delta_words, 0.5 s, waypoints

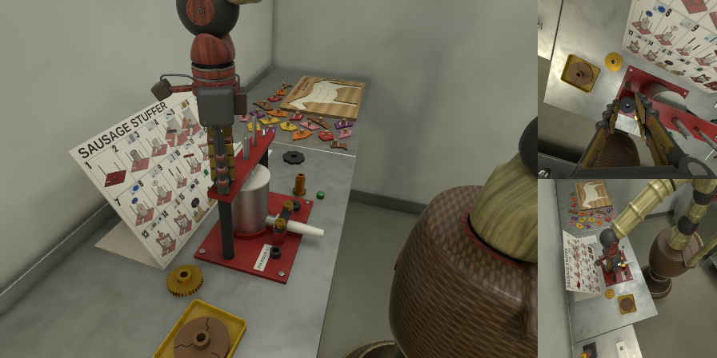R -77 334 472, 1 100 0, -12 0 99, 31. Camera 560, 1 58 81, 100 -2 0

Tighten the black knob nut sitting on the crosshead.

R right 1 up 1 tipaway 0 open 12
